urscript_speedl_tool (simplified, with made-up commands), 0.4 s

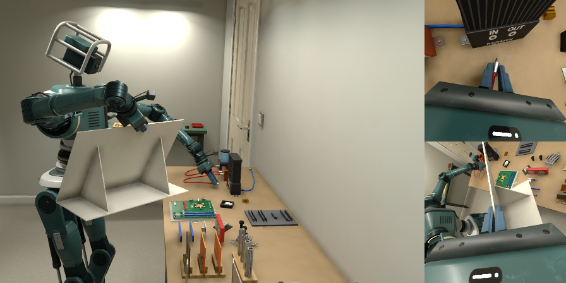R -221 273 1348, 24 61 76, 62 51 -60, 3. L 48 704 2090, 56 80 -19, -31 -1 -95, 13. Base. Camera 740, 1 23 97, 100 -5 0

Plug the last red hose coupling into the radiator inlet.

right: speedl(in_tool([0.000, 0.000, 0.000, 0.00, 0.00, 0.00]), a=5)
right: rq_move(255)
left: speedl(in_tool([0.036, 0.004, 0.007, 0.37, 0.00, -0.50]), a=5)
left: rq_move(255)
set_base([0.000, 0.000, 0.000])
